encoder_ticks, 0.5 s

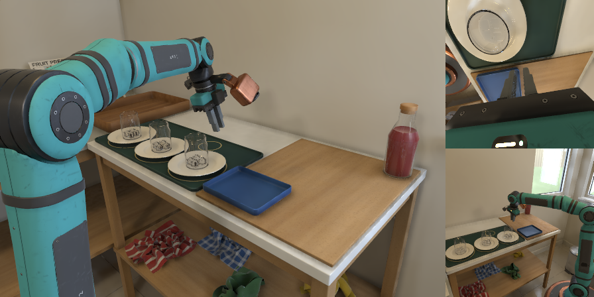R joints -18 3 92 -12 77 109, 700 165 154, 20 -15 -97, 98 3 20, 15. Camera -60 -451 500, 72 57 -40, 61 -79 -4
1839,2078,3093,1912,2926,3293,15

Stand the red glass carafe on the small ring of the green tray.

1932,2081,3098,1741,2839,3071,46
